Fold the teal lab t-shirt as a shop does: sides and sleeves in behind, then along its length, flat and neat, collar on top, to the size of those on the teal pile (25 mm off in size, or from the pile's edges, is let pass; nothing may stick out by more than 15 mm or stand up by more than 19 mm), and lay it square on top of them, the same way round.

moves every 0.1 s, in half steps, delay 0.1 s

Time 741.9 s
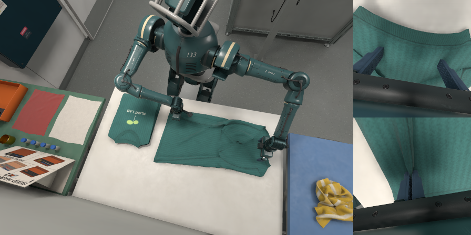C569 R490768355501600500477500403003e422686373 L614770297500600500476500403109e629674359

R502458509501500502500
R502454506
R502452503
R501454502
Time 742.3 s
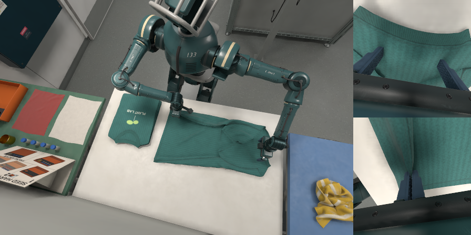C569 R490757357500600500477500403003e421680373 L614770297500600500476500403109e629674359

R500456500
R502460499
R502468499
R502480499
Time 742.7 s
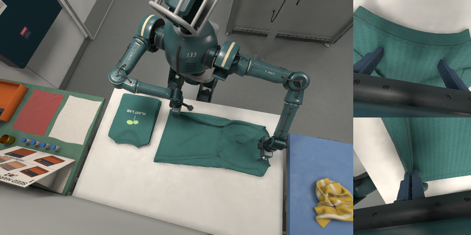C569 R490749357500600500477500403003e420676373 L614770297500600500476500403109e629674359

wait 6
R500500500
hold
R500502497
R499510488
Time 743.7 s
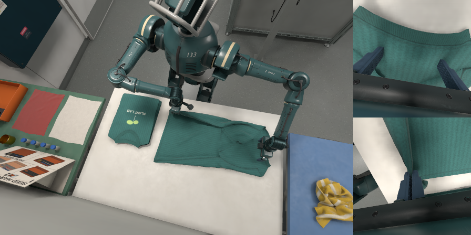C569 R490747357500600500477500403003e419674373 L614770297500600500476500403109e629674359

R496520482
R494528477
R495532474
R495534474
